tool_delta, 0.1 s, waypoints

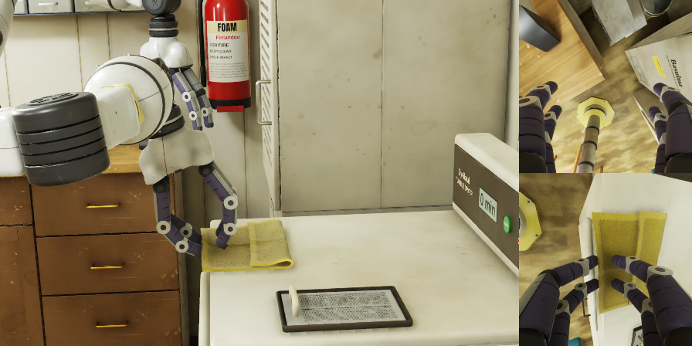R -118 566 1674, 32 95 2, 95 -32 6, 25, tips 29 -26 234, 29 25 234, -29 25 234, -29 -26 234. L -273 464 2431, 0 100 0, 88 0 -47, 202, tips 29 117 235, 29 -117 234, -29 -117 234, -29 117 234. Camera 1471, -1 25 97, 100 3 0

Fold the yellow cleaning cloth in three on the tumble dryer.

R500503499508500500495t500502500i500497500m500497500r500502500 L500500500500500500500
